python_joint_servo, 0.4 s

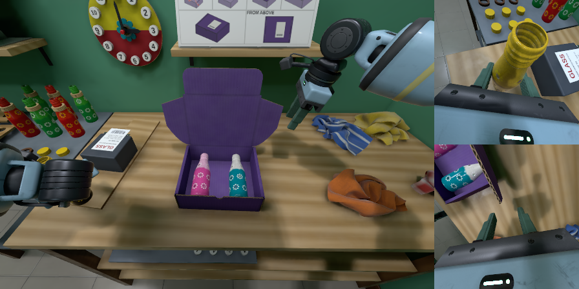R joints 130 37 -86 77 99 -89 -37, 622 -216 973, 9 18 -98, 98 -21 5, 46. L joints 143 56 -133 129 -133 98 -46, 478 408 861, 40 66 -64, 85 -52 -1, 54. Torso joints 345. Base. Head 0 43. Camera 218 0 1250, 73 0 -68, 0 -100 0
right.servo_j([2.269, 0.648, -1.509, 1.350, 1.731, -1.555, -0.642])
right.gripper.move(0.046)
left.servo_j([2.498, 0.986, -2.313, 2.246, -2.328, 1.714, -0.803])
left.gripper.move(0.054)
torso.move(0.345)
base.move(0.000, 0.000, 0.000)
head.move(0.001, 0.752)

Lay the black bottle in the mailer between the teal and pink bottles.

right.servo_j([2.269, 0.649, -1.509, 1.351, 1.731, -1.555, -0.642])
left.servo_j([2.515, 0.986, -2.301, 2.255, -2.309, 1.729, -0.813])
left.gripper.move(0.048)
head.move(-0.002, 0.751)
